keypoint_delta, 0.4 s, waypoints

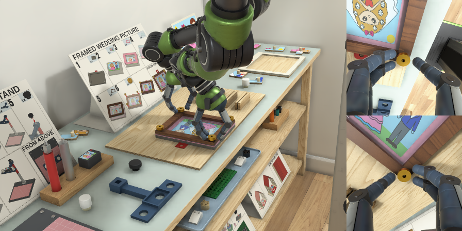R -23 629 1360, -1 100 -2, -95 -2 -31, 29, tips 0 -24 146, 12 23 147, -12 22 146. L 70 629 1146, -1 100 0, 93 1 -37, 29, tips 0 23 145, 12 -22 146, -12 -22 147. Base. Camera 684, -3 44 90, 100 8 0

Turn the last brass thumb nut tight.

R499500499463500533541501476t500500500i500500500m500500500 L498499501493501547515501454t500499500i500500500m500500500 B500500500
